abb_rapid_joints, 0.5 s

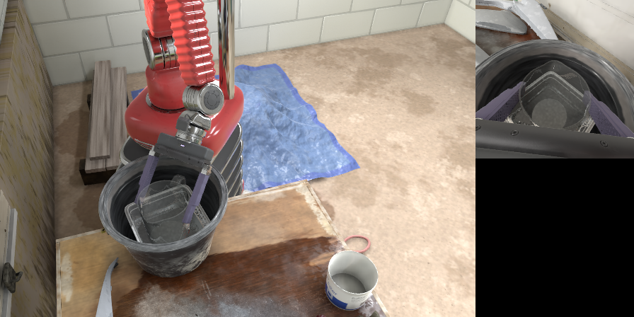R joints -44 13 141 -108 37 -34, 474 222 162, 77 -5 -64, -5 -100 1, 118. Camera 987 608 917, -67 -26 -69, -37 93 1
MoveAbsJ [-43.9,12.5,141.1,-107.7,36.5,-34.4], vmax, fine, tool0;
g_MoveTo 117.7;

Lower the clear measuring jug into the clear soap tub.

MoveAbsJ [-44.1,13.2,141.1,-108.4,37.1,-33.4], vmax, fine, tool0;
g_MoveTo 127.7;
